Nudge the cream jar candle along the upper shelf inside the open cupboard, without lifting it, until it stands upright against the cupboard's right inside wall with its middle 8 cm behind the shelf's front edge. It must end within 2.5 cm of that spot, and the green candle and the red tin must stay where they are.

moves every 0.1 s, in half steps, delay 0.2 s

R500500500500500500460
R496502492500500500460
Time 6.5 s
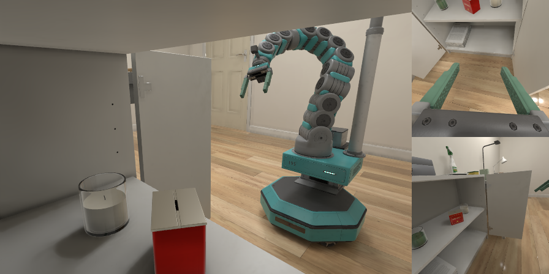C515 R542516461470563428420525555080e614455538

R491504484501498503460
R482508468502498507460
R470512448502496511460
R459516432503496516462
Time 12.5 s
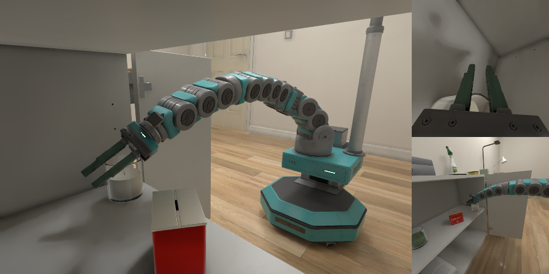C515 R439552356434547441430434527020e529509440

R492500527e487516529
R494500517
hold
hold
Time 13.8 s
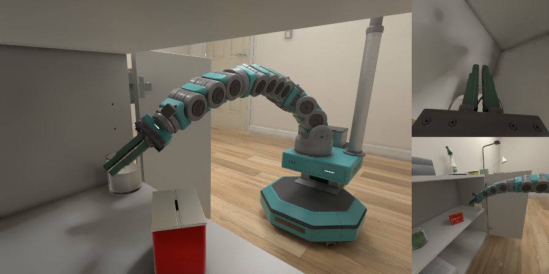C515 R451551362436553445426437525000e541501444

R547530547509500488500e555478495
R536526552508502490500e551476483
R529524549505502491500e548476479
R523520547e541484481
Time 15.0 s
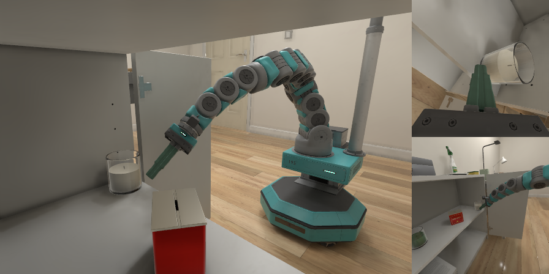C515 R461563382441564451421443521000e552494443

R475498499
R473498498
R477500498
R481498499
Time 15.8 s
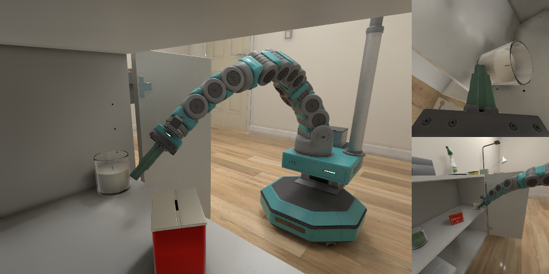C515 R453563381441564452421443521000e543494444

R496498499
R496498500
R493498502
R493498502
R493498502
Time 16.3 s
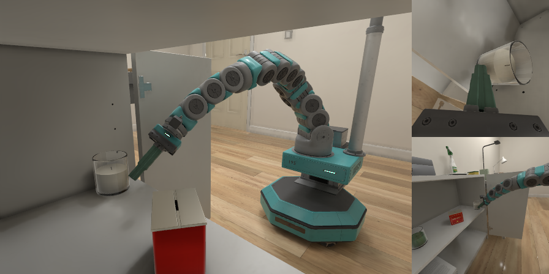C515 R452563381441564451421443521000e542494445

R492498504
hold
R501498503
hold
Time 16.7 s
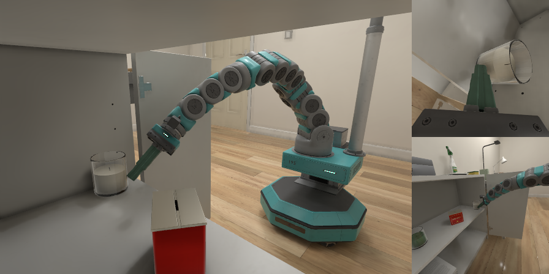C515 R451563381441565451420443521000e541494445

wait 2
R502498501
hold
R504496501
R513494505
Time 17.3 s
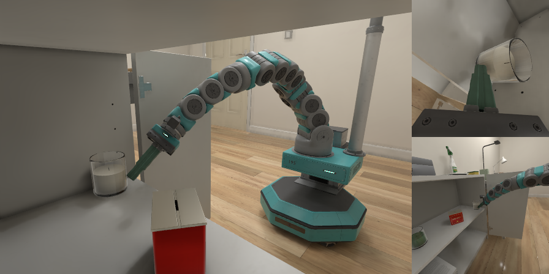C515 R451563381441564451421443521000e541494445

R526490512
R540476519
R551464529500500500540
R558452540501500498540
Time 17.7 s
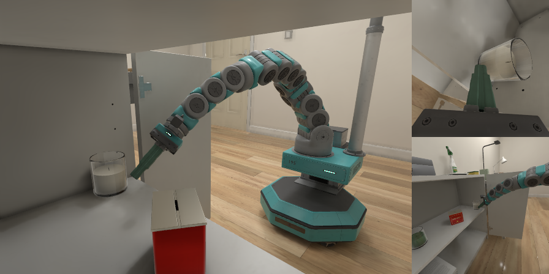C515 R455562382441564451421443521000e548492444

R561442544501500498540
R562440546501500498540
R561444542501500498540e567440503
R556450538501500498540e559448507
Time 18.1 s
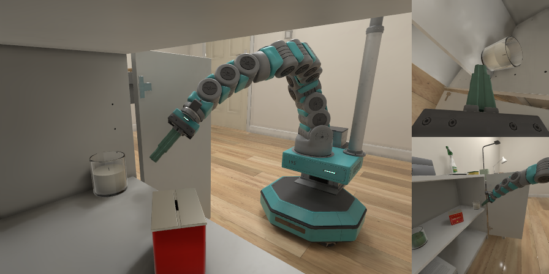C515 R467550391440564451421443522003e566484443

R547460534503500499540e551466506
R531472526503502499540
R519482513501500498540
R509492503501500498537
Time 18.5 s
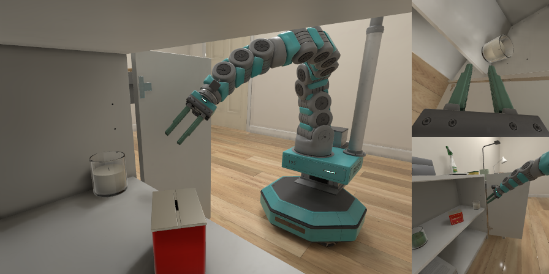C515 R478540400440564451421443522039e577475445

R503498503
hold
hold
hold
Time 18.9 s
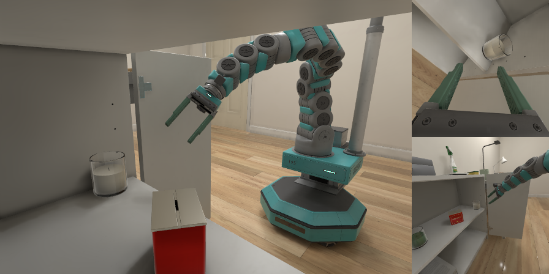C515 R479539400441564452421443522075e578474445

hold
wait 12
R500498504
hold
hold
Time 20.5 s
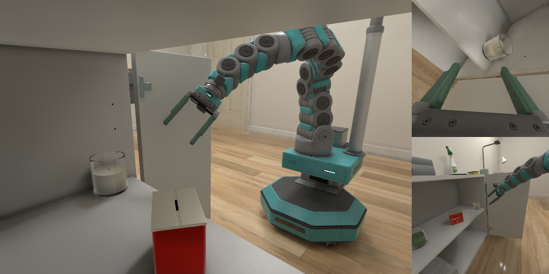C515 R479539401441564452421443522080e578474445

R500498500
done
